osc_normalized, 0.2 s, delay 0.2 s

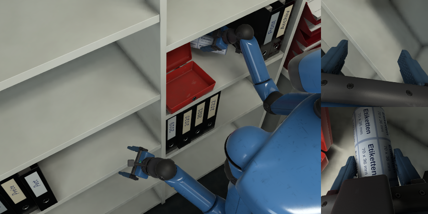R 745 -177 995, 73 27 -63, 57 -75 34, 70. L 463 417 880, 76 31 -56, 57 -74 36, 94. Camera -241 708 2214, 51 -33 -79, -55 -84 -1

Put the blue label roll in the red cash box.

[-0.038, -0.030, 0.158, -0.004, -0.211, 0.000, -0.28, 0.000, 0.000, 0.000, 0.000, 0.000, 0.000, -1.00]
